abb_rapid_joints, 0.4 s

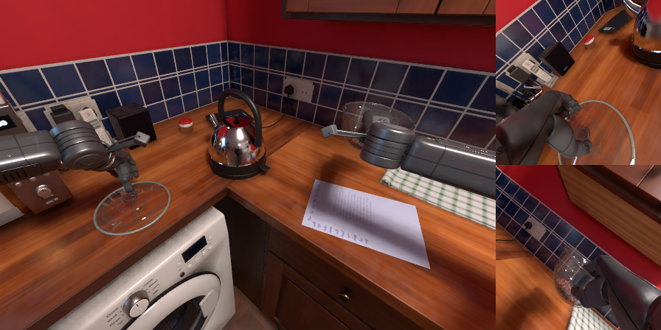R joints 101 54 -96 107 20 -78 87, 620 -322 1099, 55 -26 -79, 72 -33 61, 0, tips 17 43 123, 20 58 125, 5 54 125, -12 55 121, -27 62 109. L joints 118 58 -119 104 65 -62 76, 547 324 994, 4 -6 -100, -93 -36 -2, 61, tips 15 -9 124, 21 -85 125, 4 -86 125, -13 -86 121, -27 -88 110. Torso joints 286. Base. Head 0 34. Camera 105 0 1390, 80 0 -60, 0 -100 0
T_ROB_R: MoveAbsJ [100.9,54.3,-96.0,107.0,20.3,-77.6,87.4], vmax, fine, tool0;
T_ROB_R: g_MoveTo 0.0;
T_ROB_R: Set_thumb [16.9,43.2,123.0];
T_ROB_R: Set_index [20.1,57.6,124.5];
T_ROB_R: Set_middle [5.2,53.8,124.6];
T_ROB_R: Set_ring [-11.9,55.3,120.9];
T_ROB_R: Set_little [-26.7,61.7,108.8];
T_ROB_L: MoveAbsJ [117.8,58.3,-119.2,103.7,65.0,-62.2,75.6], vmax, fine, tool0;
T_ROB_L: g_MoveTo 61.3;
T_ROB_L: Set_thumb [14.6,-8.9,124.2];
T_ROB_L: Set_index [20.9,-84.8,125.4];
T_ROB_L: Set_middle [4.3,-85.5,125.0];
T_ROB_L: Set_ring [-12.7,-86.0,121.5];
T_ROB_L: Set_little [-27.3,-87.7,109.6];
Set_torso [285.8];
Set_base [0.0,0.0,0.0];
Set_head [0.0,34.4];

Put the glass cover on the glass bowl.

T_ROB_R: MoveAbsJ [100.8,54.5,-96.1,107.6,19.0,-77.9,87.8], vmax, fine, tool0;
T_ROB_R: Set_thumb [17.5,78.8,101.5];
T_ROB_R: Set_index [19.5,35.0,113.6];
T_ROB_R: Set_middle [5.1,42.8,118.4];
T_ROB_R: Set_ring [-11.7,53.4,119.8];
T_ROB_R: Set_little [-27.1,61.1,108.8];
T_ROB_L: MoveAbsJ [116.7,59.0,-121.0,102.8,63.9,-61.7,71.8], vmax, fine, tool0;
T_ROB_L: g_MoveTo 61.6;
T_ROB_L: Set_thumb [14.7,-8.6,124.2];
T_ROB_L: Set_index [20.9,-85.1,125.4];
T_ROB_L: Set_middle [4.3,-85.6,124.9];
T_ROB_L: Set_ring [-12.7,-85.8,121.5];
Set_base [0.0,-0.1,0.0];
Set_head [-0.1,34.3];
